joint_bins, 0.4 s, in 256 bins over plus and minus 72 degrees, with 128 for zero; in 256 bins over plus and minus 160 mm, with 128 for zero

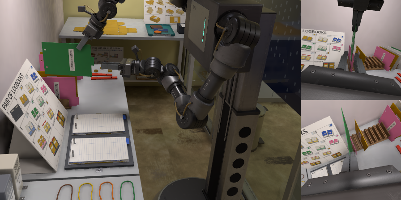R joints 121 4 -118 101 -71 -8 18, 613 -98 1159, 55 -14 -82, -25 -97 0, 1. L joints 17 -5 -69 112 65 -29 -29, 514 -63 1083, 97 -24 -1, -24 -96 -12, 20. Torso joints 826. Base. Camera 613 1293 1616, -20 -87 -46, -98 20 5

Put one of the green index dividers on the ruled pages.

128 128 128 128 128 128 128 1 139 126 130 116 122 124 151 47 128 128 128 128
